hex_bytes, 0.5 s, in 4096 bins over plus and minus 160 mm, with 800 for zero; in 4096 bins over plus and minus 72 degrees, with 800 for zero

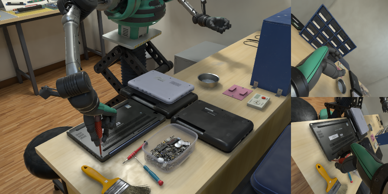R -146 496 594, 5 97 -22, 30 20 93, 10, tips 15 32 124, 24 58 125, 6 56 124, -10 44 56, -22 42 51. L 365 377 1314, -19 2 -98, -98 3 20, 42, tips 15 -18 124, 23 -75 126, 6 -75 125, -10 -40 66, -21 -39 60. Base. Camera 584, -1 51 86, 100 2 0

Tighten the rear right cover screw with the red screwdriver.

7D57ED8088848F3CA1FE78168068028008008008008008008008008008008008008008008008008008008FE800800800800800800800800800800800800800800800800800800
